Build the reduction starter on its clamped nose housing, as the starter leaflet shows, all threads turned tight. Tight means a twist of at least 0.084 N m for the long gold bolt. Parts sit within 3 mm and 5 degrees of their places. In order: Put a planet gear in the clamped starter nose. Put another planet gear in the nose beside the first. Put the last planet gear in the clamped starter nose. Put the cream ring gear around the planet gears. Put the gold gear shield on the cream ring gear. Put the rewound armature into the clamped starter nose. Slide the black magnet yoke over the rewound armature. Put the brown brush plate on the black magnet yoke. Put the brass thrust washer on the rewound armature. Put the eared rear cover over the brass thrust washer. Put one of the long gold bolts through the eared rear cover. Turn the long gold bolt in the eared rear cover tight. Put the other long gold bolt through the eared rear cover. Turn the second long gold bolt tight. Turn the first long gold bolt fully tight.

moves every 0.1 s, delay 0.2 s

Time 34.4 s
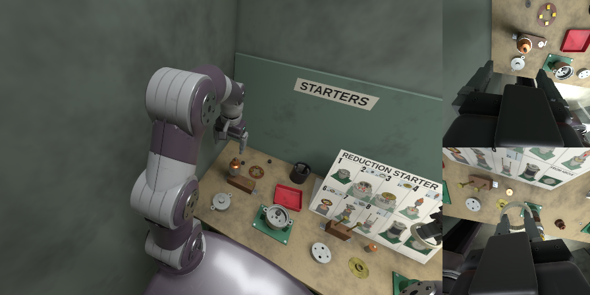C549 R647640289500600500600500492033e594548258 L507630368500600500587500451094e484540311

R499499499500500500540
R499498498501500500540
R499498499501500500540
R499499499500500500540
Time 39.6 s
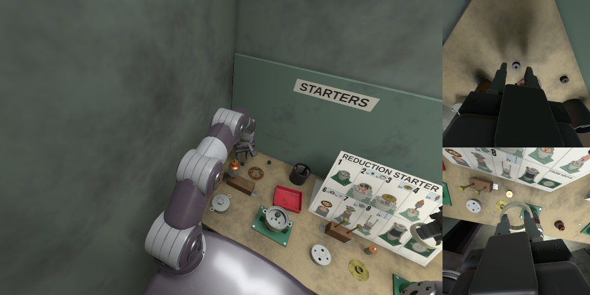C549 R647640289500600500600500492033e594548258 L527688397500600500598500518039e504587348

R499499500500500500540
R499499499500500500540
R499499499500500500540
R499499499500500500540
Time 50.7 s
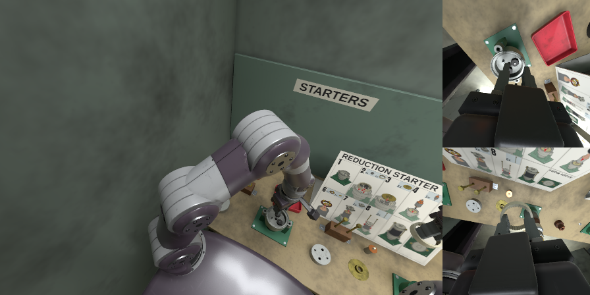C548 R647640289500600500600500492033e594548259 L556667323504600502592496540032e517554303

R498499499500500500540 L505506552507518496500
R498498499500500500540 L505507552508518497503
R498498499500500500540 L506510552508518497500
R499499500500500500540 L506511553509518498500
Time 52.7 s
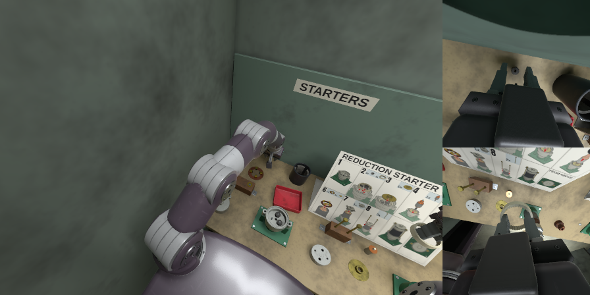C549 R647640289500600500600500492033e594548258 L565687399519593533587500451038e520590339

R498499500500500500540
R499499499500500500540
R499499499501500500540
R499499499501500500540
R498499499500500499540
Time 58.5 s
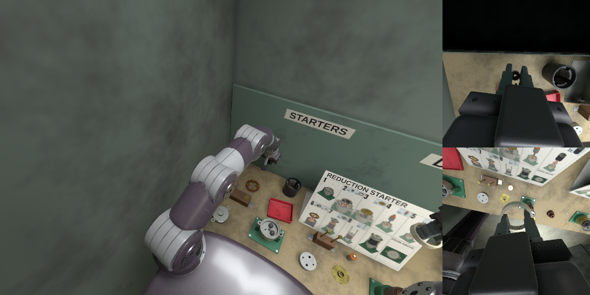C549 R647640289500600500600500492033e594548258 L566696399524593529578500437019e520597342

R498499499500500500540
R498499499500500500540
R498498499500500500540
R499498499500500500540
R499498500500500499540
R498499500500500499540
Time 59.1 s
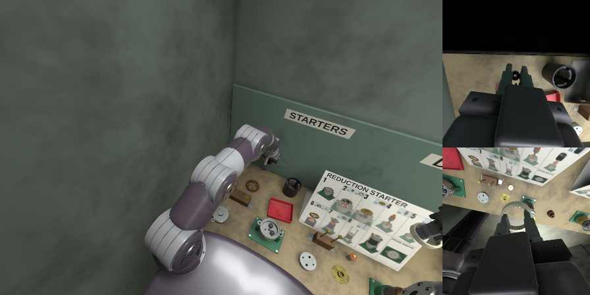C549 R646640289500600500600500492033e594548258 L566696399524593529578500437019e520597341

R498499499500500500540
R498499499501500500540
R499498499501500500540
R499498499500500500540
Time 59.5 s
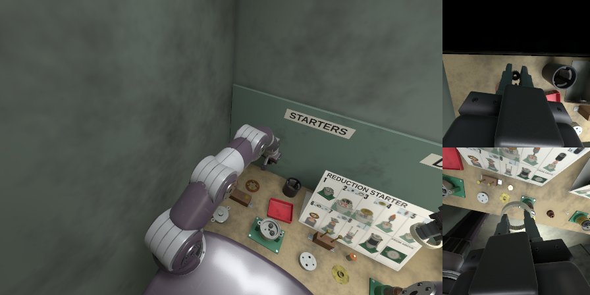C549 R647640289500600500600500492033e594548258 L566696399524593529578500437019e520597341

R499498500500500500540
R498499500500500500540
R498499500500500500540
R498499499500500500540
R498499499500500500540 L498497494501501500500
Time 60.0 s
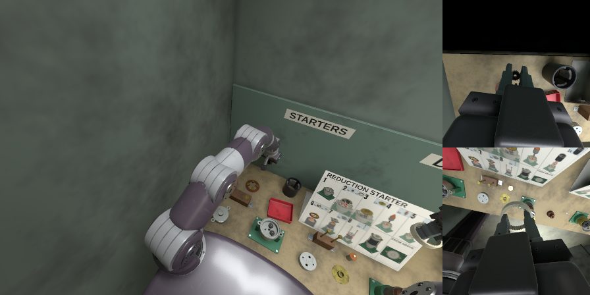C549 R647640289500600501600500492033e594548258 L566696399524593529578500437019e520597341

R498499499500500500540 L496495482501502500500
R499499499500500500540 L493493469500503500500
R499498499500500499540 L490492456500504500500
R498498499500500499540 L489491448500506501500
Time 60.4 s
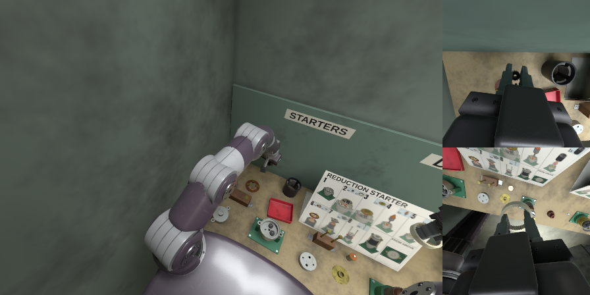C549 R646640289500600500600500492033e594548258 L566695395524592530577500436019e520594340

R498499499500500500540 L488492443499507501500
R498499499500500500540 L489495442499507500500
R499499500500500500540 L489497441499507500500
R499499500500500500540 L489499444500510501500
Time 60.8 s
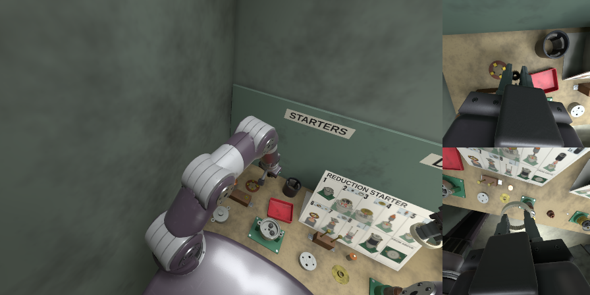C548 R647640289500600500600500492033e594548258 L561692374526592528571501430019e520582332

R499498500500500500540 L491501448500514501500
R498498500500500500540 L492503452499518500500
R498499500500500500540 L492504454499520500500
R498499500500500500540 L492504455499521500500
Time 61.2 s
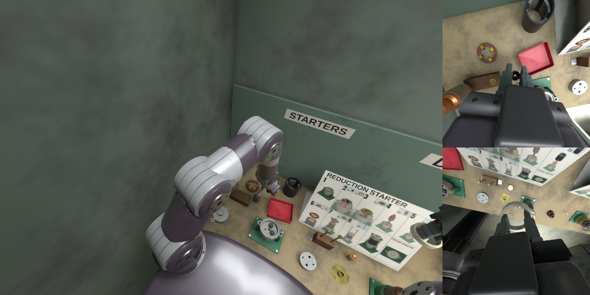C548 R647640289500600500600500492033e594548259 L557692353530593523559501419019e520574323

R498499499500500499540 L492505457499520500500
R498499499500500499540 L492506458499520500500
R498499499500500500540 L491508460499520500500
R499498500501500500540 L492508463499520500500
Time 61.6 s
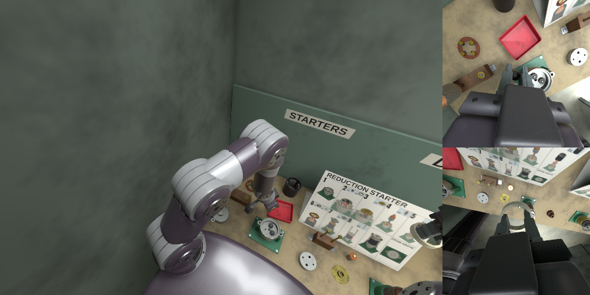C548 R647640289500600500600500492033e594548259 L554694335535593514534501406019e521573318

R499498500501500500540 L493508467499518500500
R498499500500500500540 L494507473500515500500
R498499499500500500540 L495508480500511500500
R498499499500500500540 L496509487500507500500
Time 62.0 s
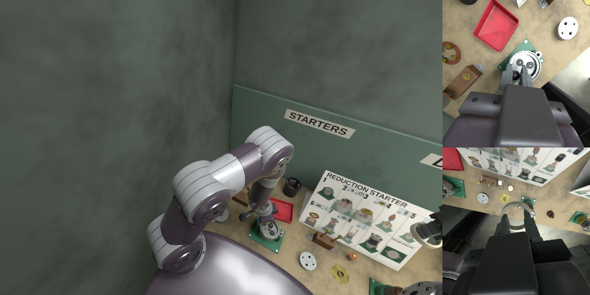C548 R647640289500600501600500492033e594548258 L552697321537593504508501400019e523575315

R498499500500500500540 L497510492
R498499500500500500540 L498508496
R499498500500500500540 L498504499
R499498499500500500540
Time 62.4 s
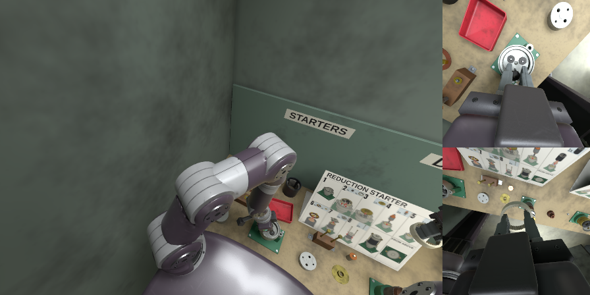C548 R647640289500600501600500491033e594548259 L551701316537593501500501400019e526578314

R498499499500500499540
R498499499500500499540
R498499500500500500540
R498498500500500500540
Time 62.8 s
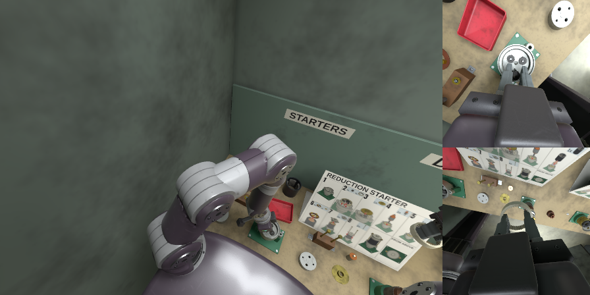C548 R647640289500600501600500491033e594548258 L551702316537593501500501400019e526579314

R498499500500500500540
R498499499500499500540
R499499499500500500540
R499498499500500500540
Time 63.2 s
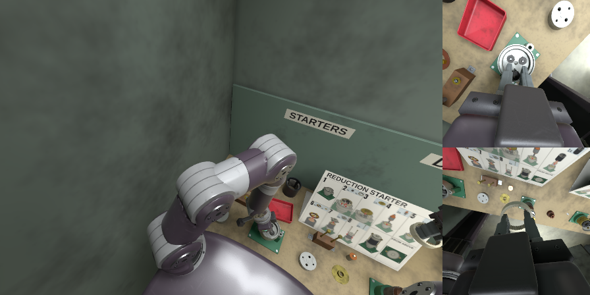C548 R647640289500600501600500492033e594548259 L551702316537593501500501400019e526579314

R498498500500500500540
R498499500500500500540
R498499500500500500540
R498499499500500500540 L500504500500500499500
R498499499500500500540 L501511500499500499500
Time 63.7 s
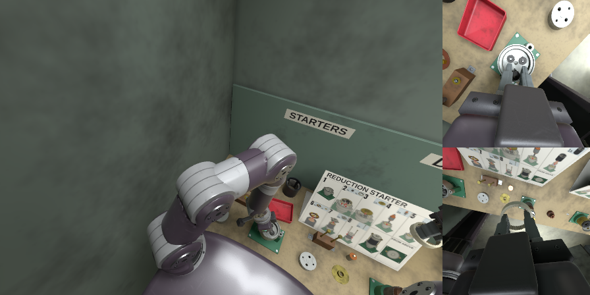C548 R647640289500600500600500492033e594548259 L551702316537593501500501400019e526579314

R499499499500500500540 L500514499
R499499500500500499540 L499513499
R498498500500500499540 L498512500
R498498499500500500540 L499511500
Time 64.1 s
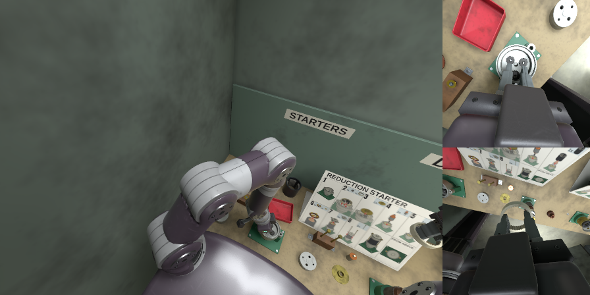C548 R647640289500600500600500492033e594548259 L551707316537593500500500400019e527583315

R498498499500500500540 L497508499
R498499500500500500540
R498499500500500500540
R498499500500500500540
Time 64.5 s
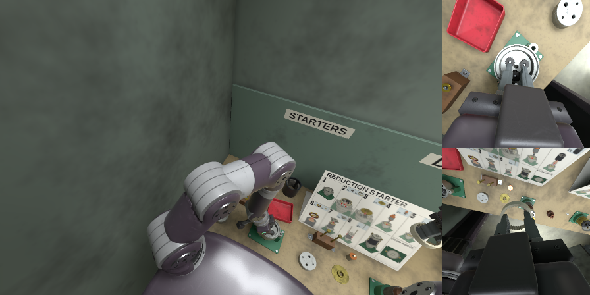C548 R647640289500600500600500492033e593548259 L552710316538592500500500400019e528588316

R498498500500500500540
R498498500500500500540
R498498500500500500540
R498499499500500500540
R498499499500500499540
R498499499500500499540
R498498500500500500540
R498498500500500500540
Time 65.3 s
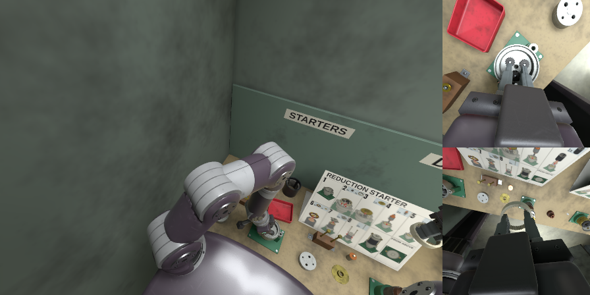C548 R647640289500600500600500492033e594548259 L552710316538592500500500400019e528588316

R498499500500500500540
R497499500500500500540
R498499500500500500540
R498498499500500500540
R498498499500500500540
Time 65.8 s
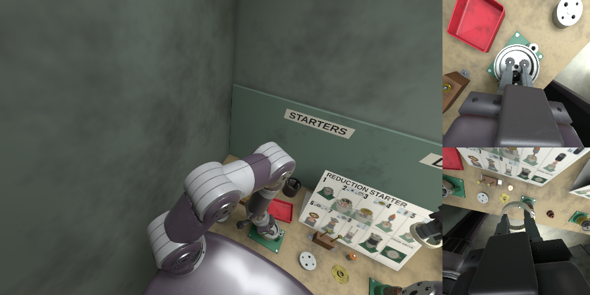C548 R646640289500600500600500492033e594548259 L552710316538592500500500400019e528588316

R498499500500500500540
R494501501500500500540 L496500500500500500510
R484505504500502500540 L496500500500500500504
R471510507500504500540
R460515510500505499540
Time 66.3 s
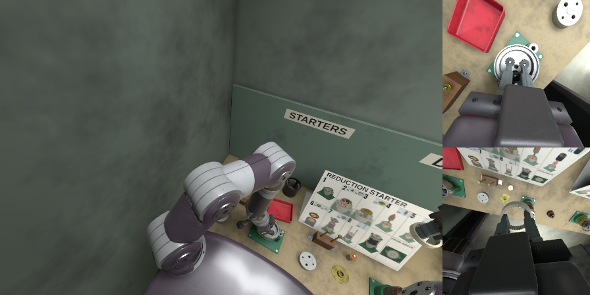C548 R646641289500600500600500492033e593548259 L552710316538592500500500400020e528588316

R453519512500506500540 L499495499
R450521513501506500540 L499485499
R449523513501506501540 L498475501
R449525512501506501540 L496469506501498501500
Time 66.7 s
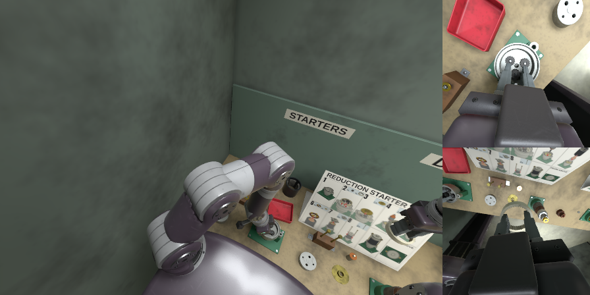C548 R632647293500600500599499485033e587546261 L551710316538592500500500400023e528588316

R449526512500507501540 L491469513502495503508
R450526513500507500540 L484472523504491506500
R451527513501506500540 L478476531505487508506
R451529513501506501540 L474478535505485510500
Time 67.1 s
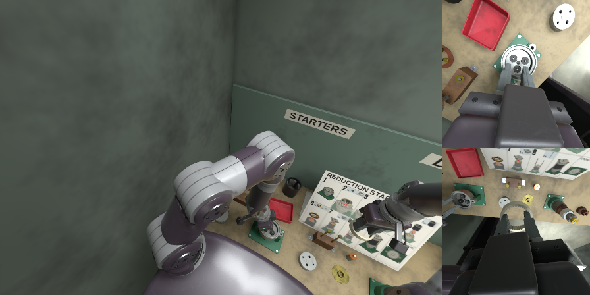C548 R612657299500600500597500476033e581546265 L550699318536593502503501400031e524576314

R451530513501506501540 L472480536502485511507
R452530512501506501540 L472481537499485511500
R455529511501506501540e491510514 L473482536496486510507e485484519
R462526510500505501540 L476485531496488508500
